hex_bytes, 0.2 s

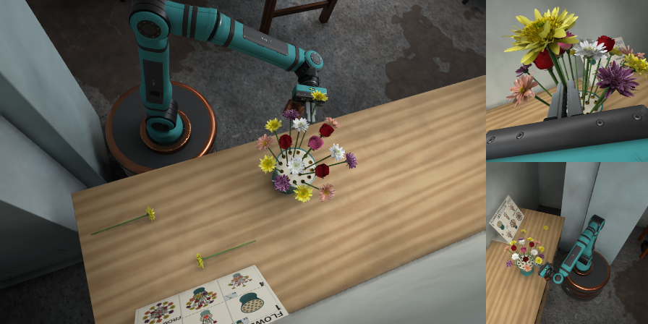R 324 889 513, -5 0 -100, -100 -6 5, 4. Base. Camera 1968, 10 92 37, 99 -11 0

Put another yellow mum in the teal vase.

79C7EA838800800800F21800800800
